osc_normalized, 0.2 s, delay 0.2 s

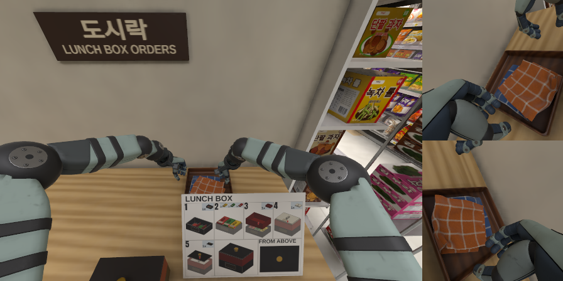R 613 -21 179, -17 -8 -98, 89 43 -19, 29, tips 13 19 104, 18 60 106, 4 60 105, -10 61 102. L 604 172 197, -16 -10 -98, -93 34 12, 24, tips 13 -21 104, 18 -58 105, 3 -58 105, -11 -58 102. Base. Camera 147 8 698, 83 5 -56, 7 -100 0

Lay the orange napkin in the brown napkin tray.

[-0.085, -0.114, 0.177, 0.055, -0.095, 0.000, 0.01, 0.000, 0.000, 0.000, 0.000, 0.000, 0.000, 0.000, 0.000, 0.000, 0.000, 0.000, 0.000, -0.107, 0.049, 0.151, 0.016, -0.092, 0.030, 0.01, 0.000, 0.000, 0.000, 0.000, 0.000, 0.000, 0.000, 0.000, 0.000, 0.000, 0.000, 0.000, 0.000, 0.000, 0.000]
